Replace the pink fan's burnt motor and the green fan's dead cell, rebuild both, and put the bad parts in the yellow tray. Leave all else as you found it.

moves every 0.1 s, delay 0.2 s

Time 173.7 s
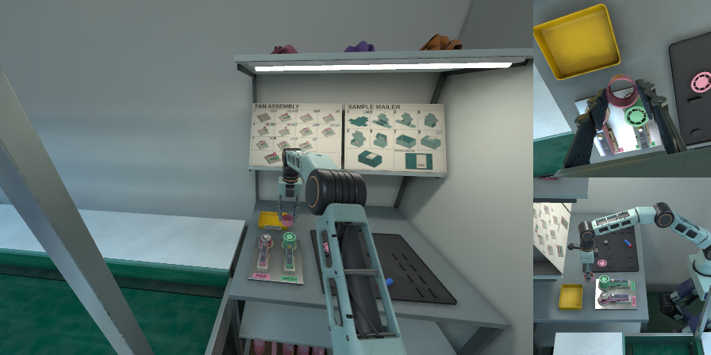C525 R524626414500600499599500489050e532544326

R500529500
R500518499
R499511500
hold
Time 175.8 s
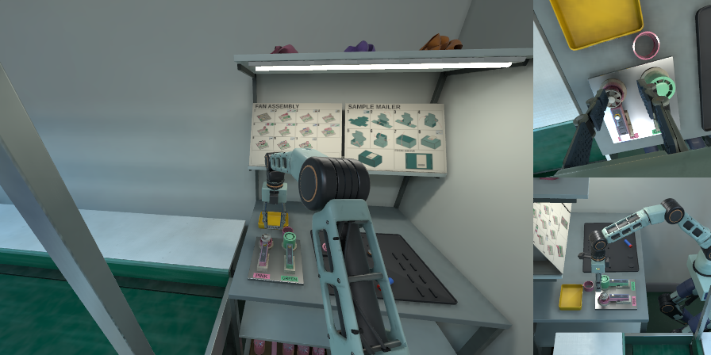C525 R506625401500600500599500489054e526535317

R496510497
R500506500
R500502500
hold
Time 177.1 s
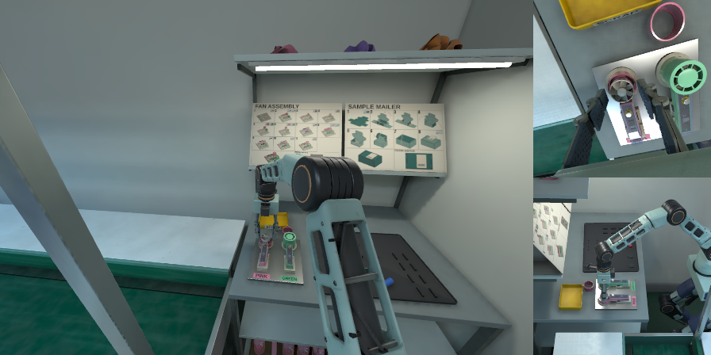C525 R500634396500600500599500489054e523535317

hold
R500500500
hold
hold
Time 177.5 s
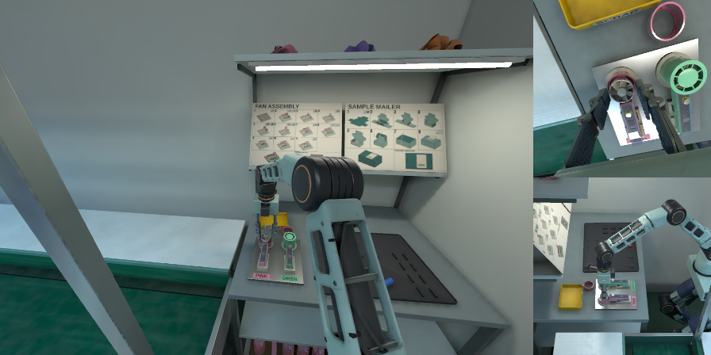C525 R500634396500600500599500489041e523535317

hold
hold
hold
R500499500
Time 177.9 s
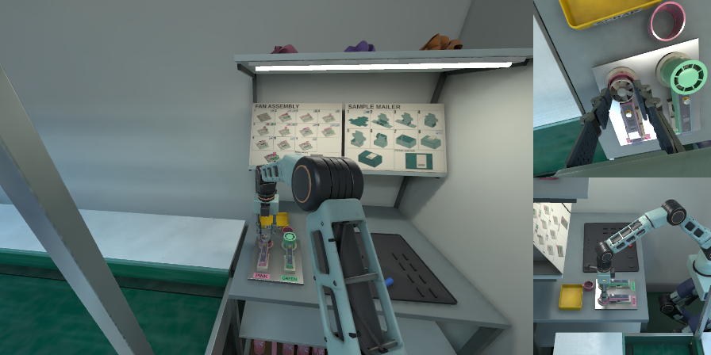C525 R500634396500600500599500489039e523535317

R500498500
R500497500
R500496500
R500497500
R500499501
R500497500
R500496500
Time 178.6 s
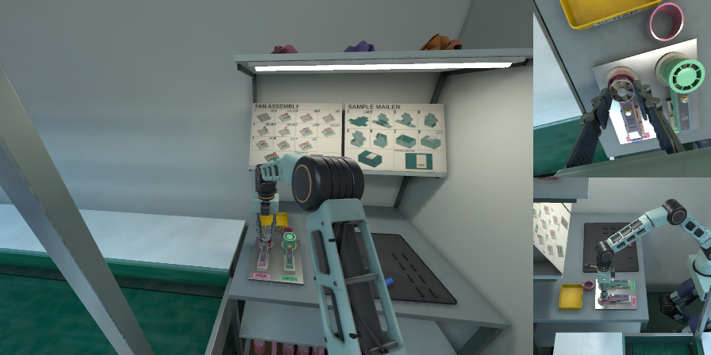C525 R500633396500600500599500489039e523534317

R500496500
R500497500
hold
hold
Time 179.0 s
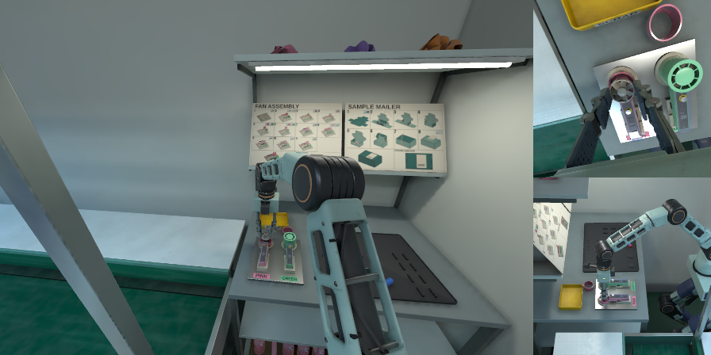C525 R500632396500600500599500489039e523534317

hold
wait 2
R502494518
R504490535
R506502542
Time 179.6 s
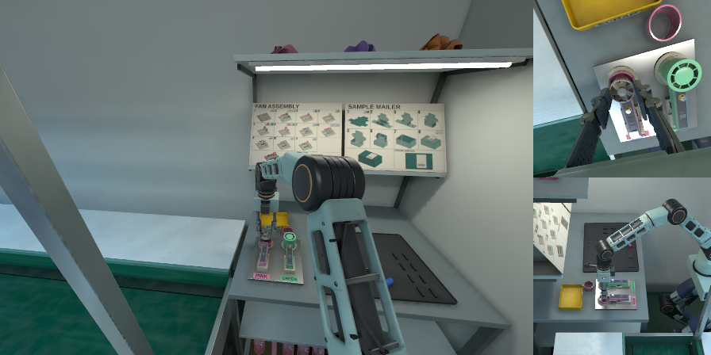C525 R500631397500600500599500489039e523534317

R505515538
R503528525
R501534511
R500530503
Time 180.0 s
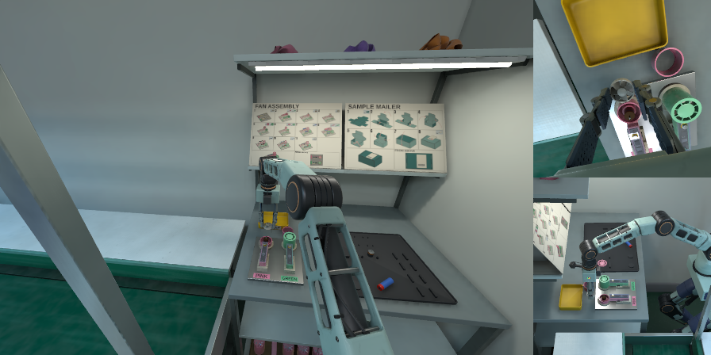C525 R502633413500600499599500489039e522548328

R500521500
R500514500
R500508500
R500504500
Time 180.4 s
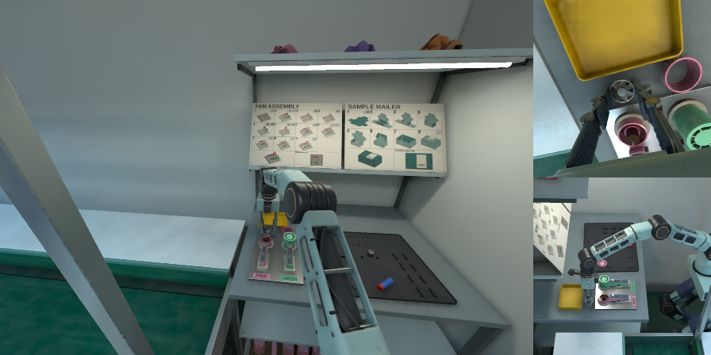C525 R502644415500600500599500489039e522554332

R500502499500500500514
hold
hold
hold
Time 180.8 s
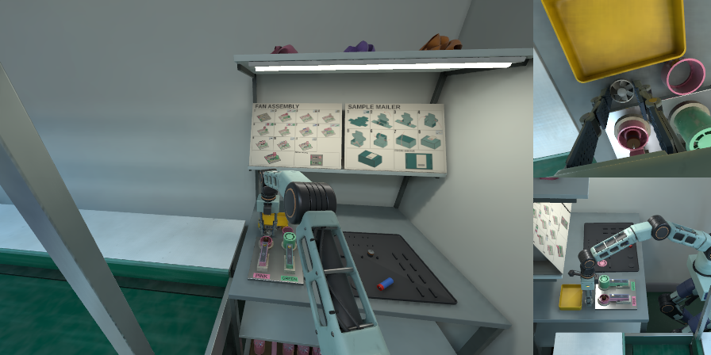C525 R502646415500600500599500489042e522554332

hold
hold
R500477500
R500456497
R498453483
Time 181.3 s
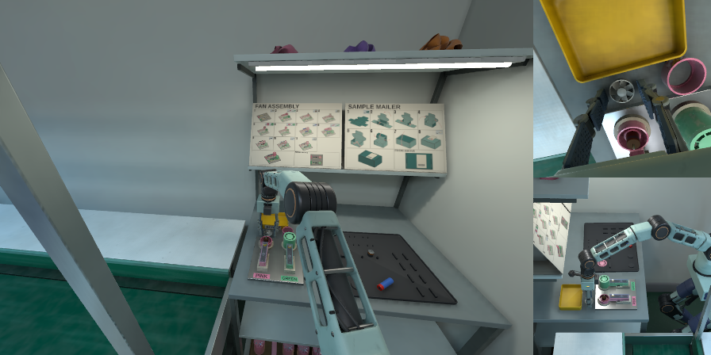C525 R502646415500600500599500489054e522554332

R496468469500500500482
R495484462
R495498463
R497508475
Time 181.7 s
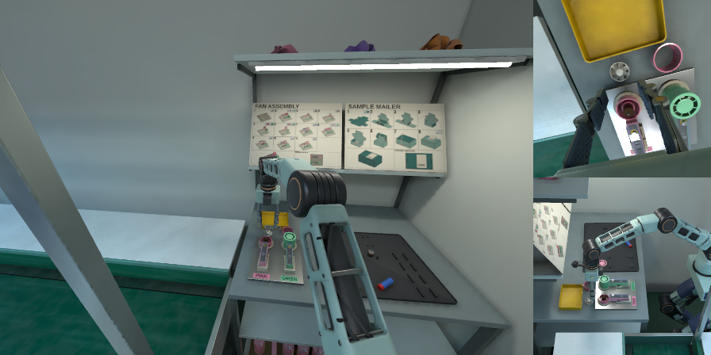C525 R501629408500600501599500489051e522542324

R498510487
hold
R500502499
hold
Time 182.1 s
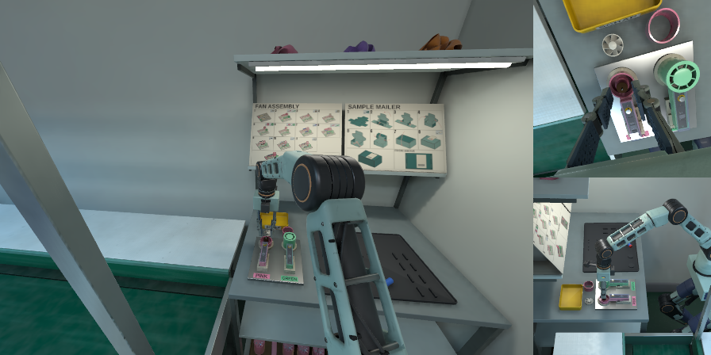C525 R500631397500600501599500489036e523534316

hold
hold
R500507500
R500514500
R500515500
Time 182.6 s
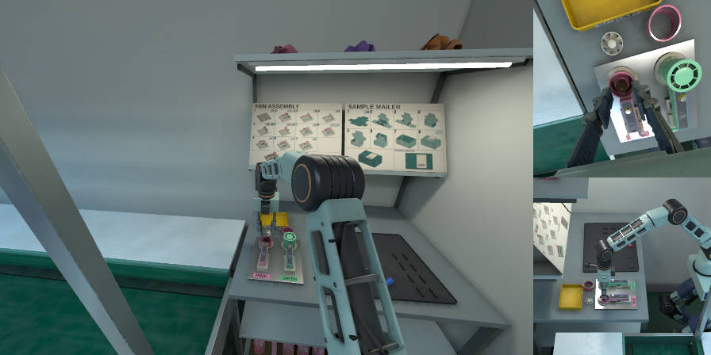C525 R500631396500600500599500489036e523534316

R500511500
R500506500
hold
hold
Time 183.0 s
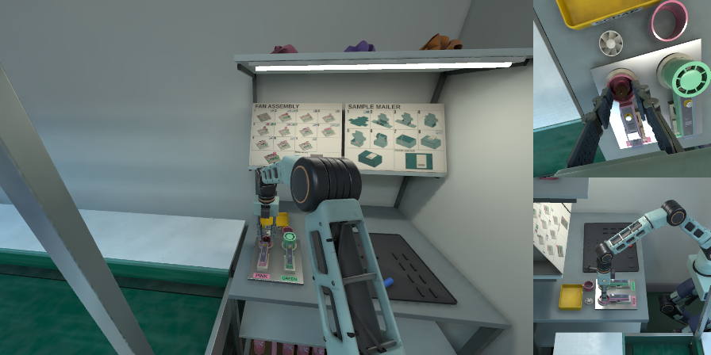C525 R500637396500600500599500489036e523535318

R500500500500500500474
R500500500
hold
hold
hold
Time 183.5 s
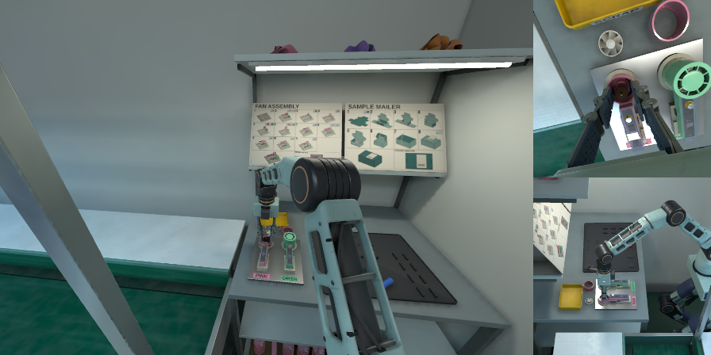C525 R500637396500600500599500489028e523535318

hold
hold
hold
R501499500
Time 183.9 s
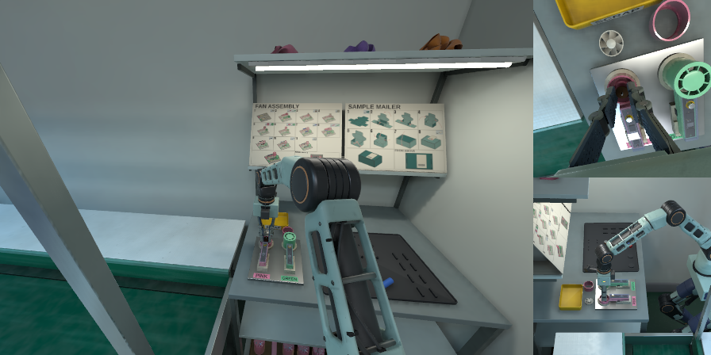C525 R500637396500600500599500489020e523535318

R501498500
R501497500
R501496500
R501495500
R500497500
R499498500
R499497500
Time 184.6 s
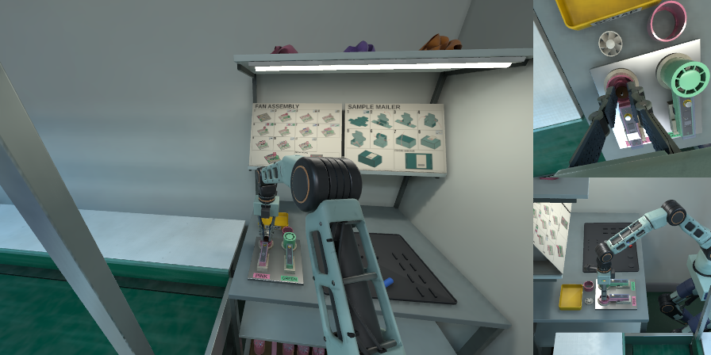C525 R500636396500600500599500489020e523535317

hold
R500499500
hold
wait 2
R501479503
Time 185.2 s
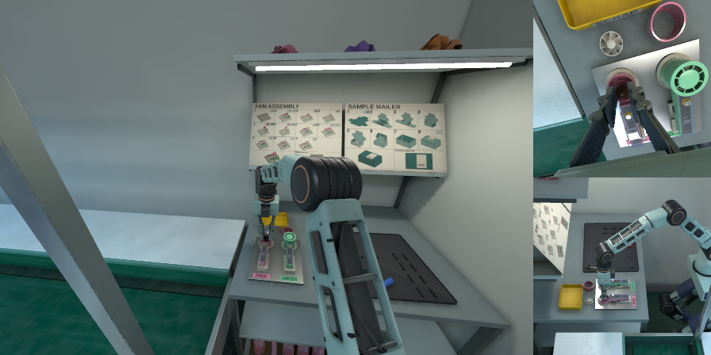C525 R500635396500600500599500489020e523535317

R504461509
R511464522504500500500
R518481535507500499500
R522491544509500499500
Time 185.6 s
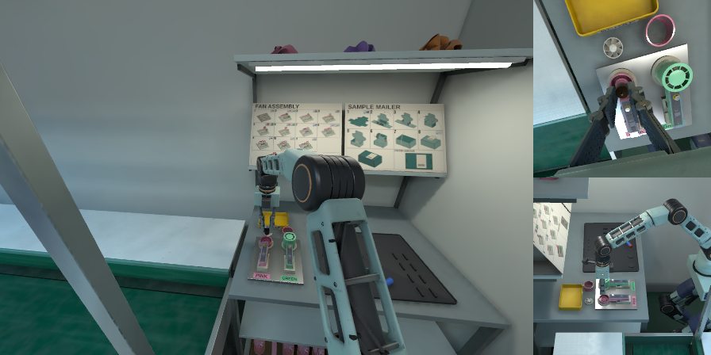C525 R501624400500600501599500489020e523534316

R523498546510500499500
R522506545510500499500
R519513541509500499500
R514521532506500499500
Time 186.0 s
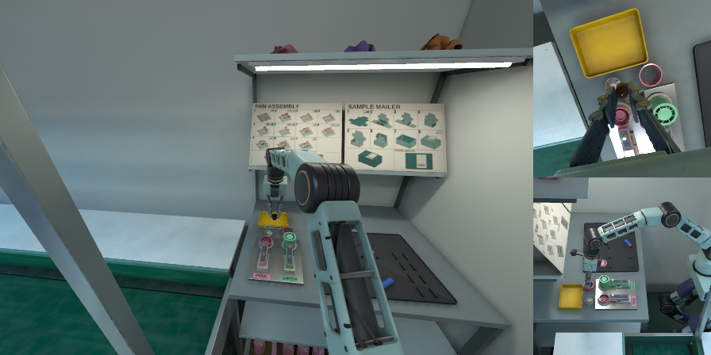C525 R510621418501599513599500489020e525539322

R508526520
R503523510
R501515504501500500500
R500507501
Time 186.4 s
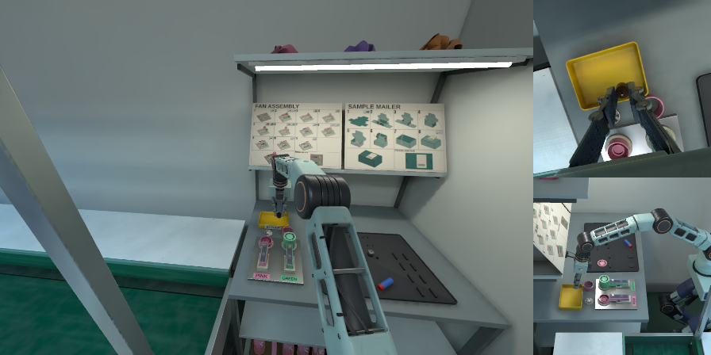C525 R516631429502598520599500489020e526548329

hold
hold
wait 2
R500509500
R500518500
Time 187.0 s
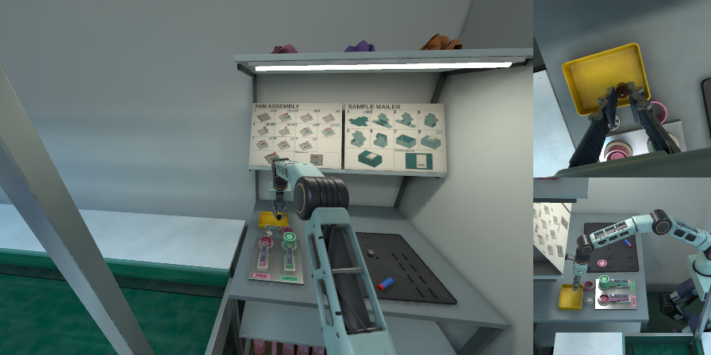C525 R516633430502598521599500489020e526550330

R500520500
R500513500
R500508500
R500506500
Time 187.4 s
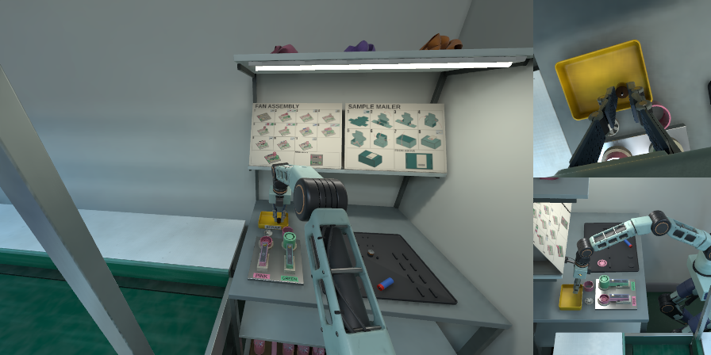C525 R516639430502598520599500489020e526551331

hold
R500501500500500500516
hold
hold
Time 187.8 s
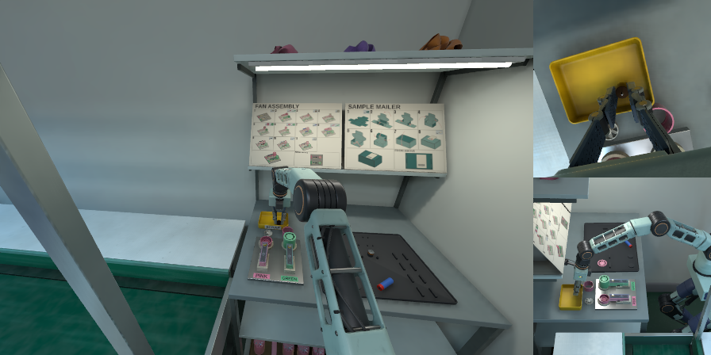C525 R516642430502598520599500489020e526552332

hold
hold
hold
R505480493
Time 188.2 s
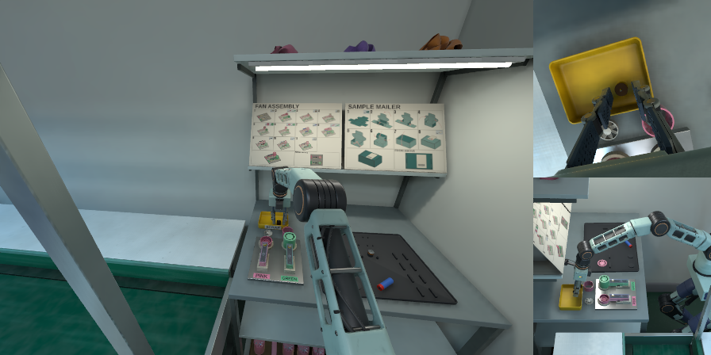C525 R516642430502598520599500489036e526552332

R512463486e512474484
R526467479499500500500e519473482
R540486477497500500500e522479483
R546496476496500501500e522483485
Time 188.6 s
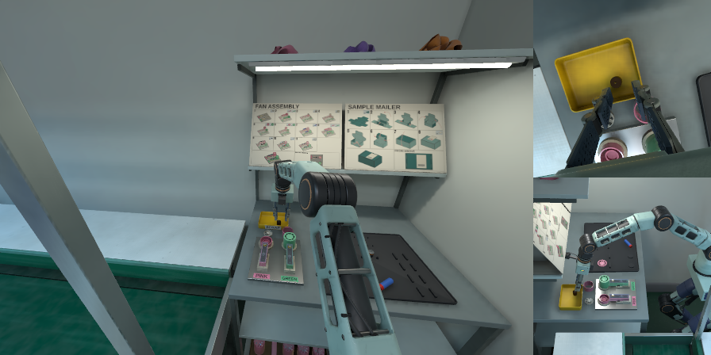C525 R519632426502598521599500489036e529547328

R548498476496500501500e522486487
R547500477496500500500e522489488
R547501477496500500500
R547500476496500500500
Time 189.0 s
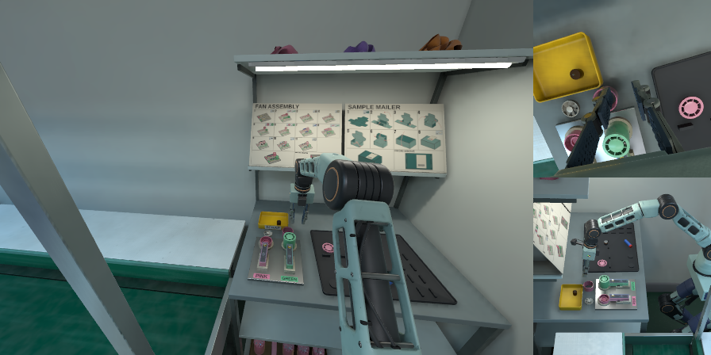C525 R539630416501599516599500489036e538538321

R548500476497500500500
R547500477497500500500
R547500477496500500500
R547500477496500500500
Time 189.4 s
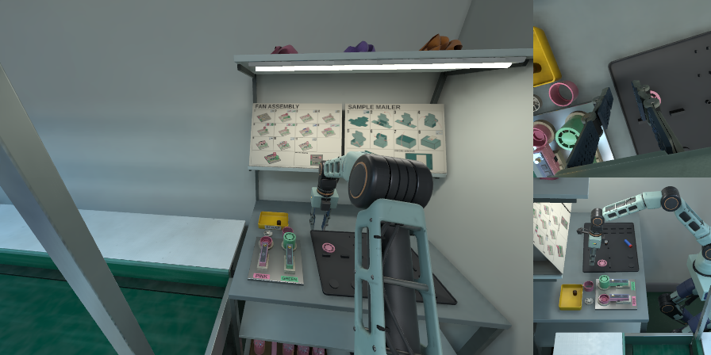C525 R560631405501599511599500489036e547534315

R547500476496500500500
R547500476497500500500
R547500477497500500500
R546500477497500500500
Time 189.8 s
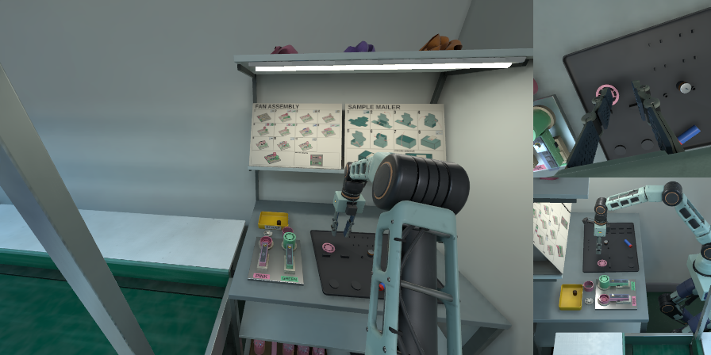C525 R580630395500600506599500489036e555533311

R546502478497500500500
R540507480497501500500
R531512485497501500500
R518513491
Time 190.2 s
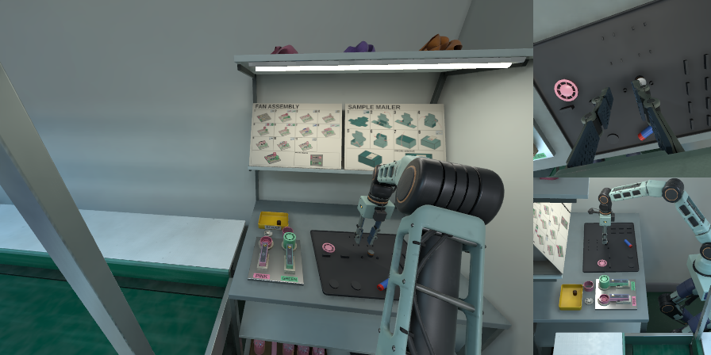C525 R600631385500600502599500489036e564534308

R507512496
R501507499
hold
hold
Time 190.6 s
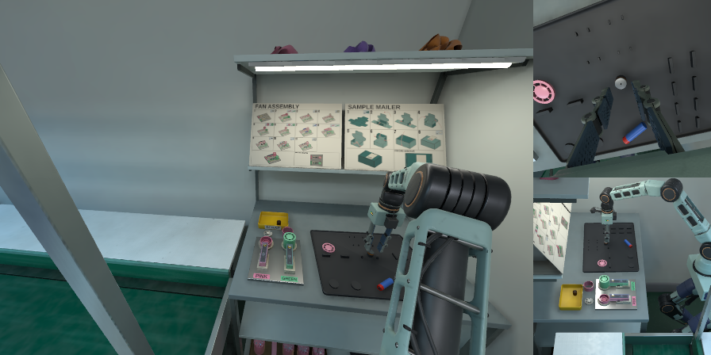C525 R607636381500600500599500489036e568536308

hold
hold
R500506504
R500513506
R500515505
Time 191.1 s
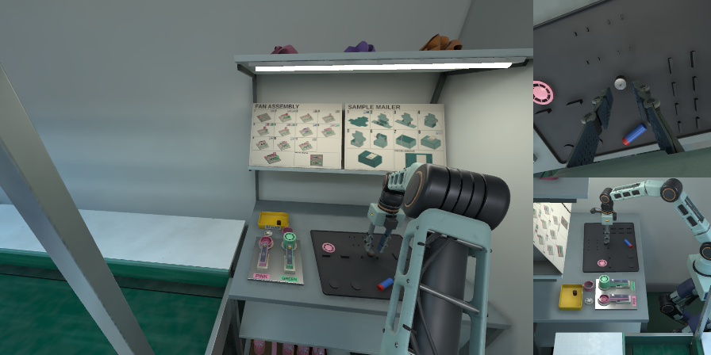C525 R607637381500600500599500488036e568536309

R500511502
R500506500
hold
hold
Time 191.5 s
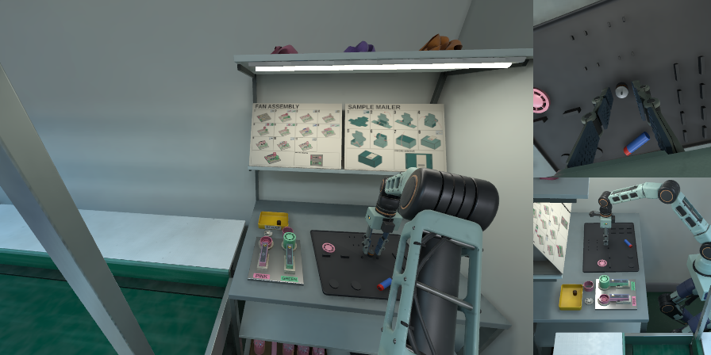C525 R607642383500600500599500489036e569539311

R500500500500500500474
hold
hold
hold
hold
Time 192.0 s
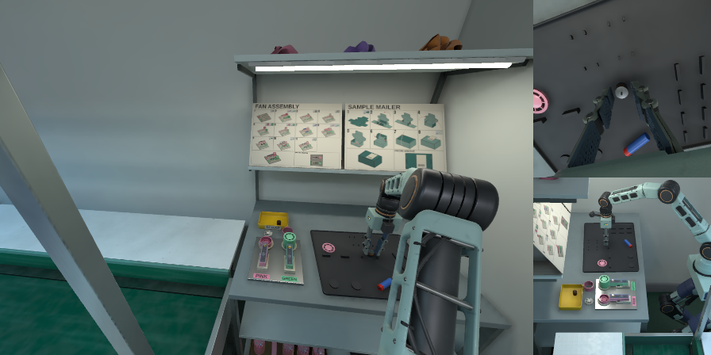C525 R607642383500600500599500489027e569539311

hold
hold
hold
R499477500
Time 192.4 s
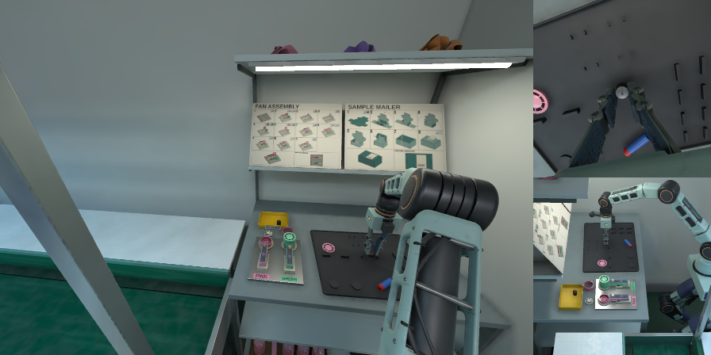C525 R607642383500600500599500489020e569539311

R496456501
R483452502
R469467503
R456481505
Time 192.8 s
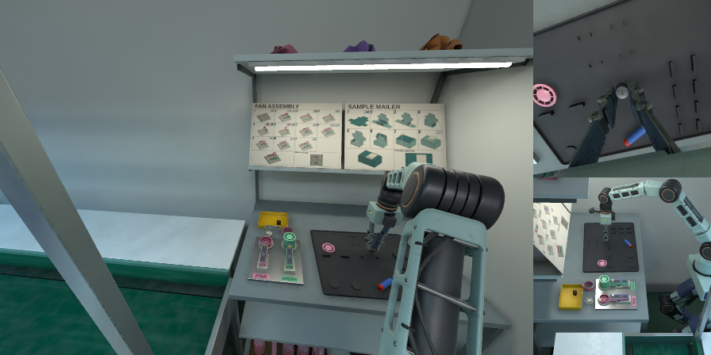C525 R606633383500600500599500488020e567536309

R449494506
R447500507
R446500507
R446500506
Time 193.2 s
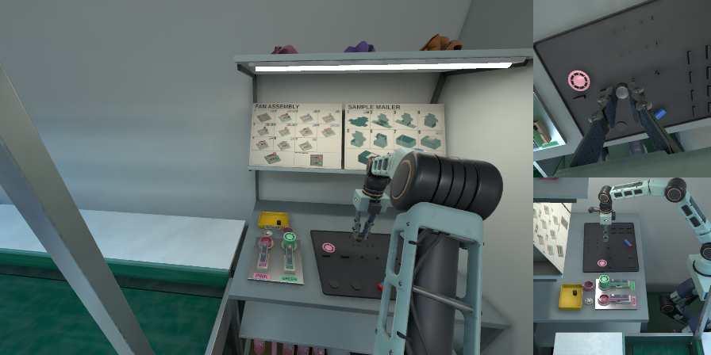C525 R589624385500600500599500488020e558530306

R446500507
R447500506
R447500506
R446500506
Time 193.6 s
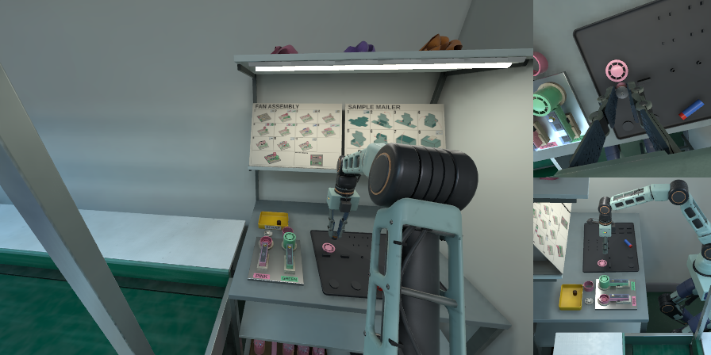C525 R566624388500600500599500488020e549527306

R447500507e486502505
R447500507
R447500506
R447500506
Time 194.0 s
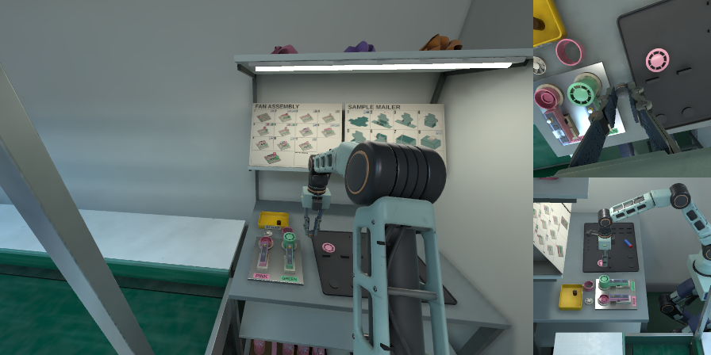C525 R545624391501600500599499488020e541527308

R448500507
R447501507500499501500
R448504506
R460514505
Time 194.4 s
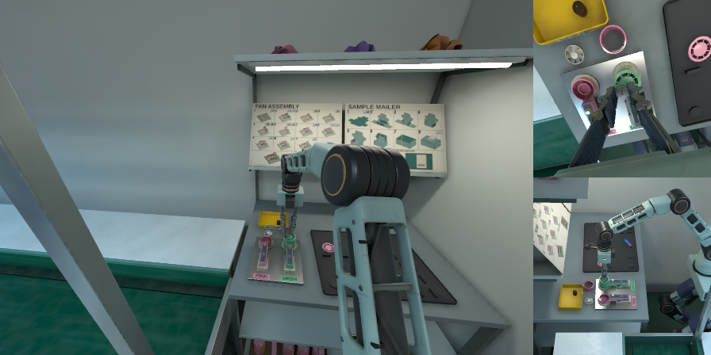C525 R519624394501600500599499488020e533529311

R472522503
R486521502
R495516500
R500508500
